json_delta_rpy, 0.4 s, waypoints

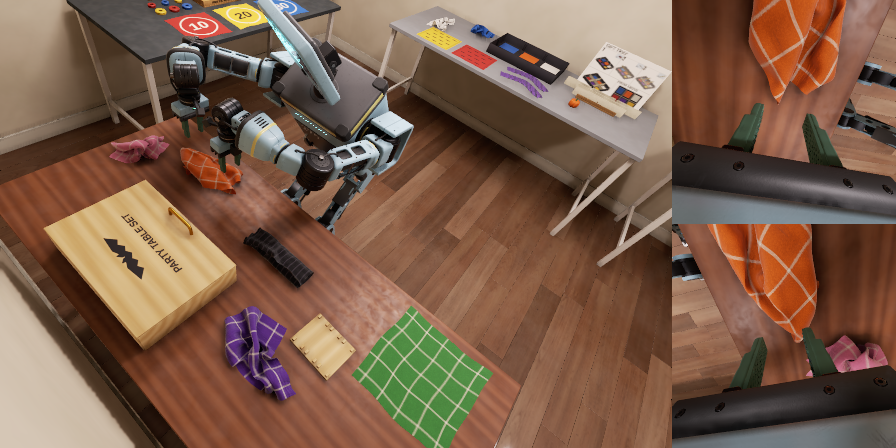R 490 -278 143, 0 -1 -100, 100 -1 0, 44. L 491 -84 123, 0 0 -100, -100 4 0, 48. Base. Camera 1074 667 1005, -57 -29 -76, -63 75 19

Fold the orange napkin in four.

{"right": {"position": {"x": 0.1, "y": 0.2, "z": 0.0}}, "left": {"position": {"x": 4.2, "y": 15.7, "z": -92.3}, "rotation": {"roll": 0.0, "pitch": -0.5, "yaw": -11.4}}, "base": {"forward": 0.0, "left": -0.1, "turn_left": 0.0}}
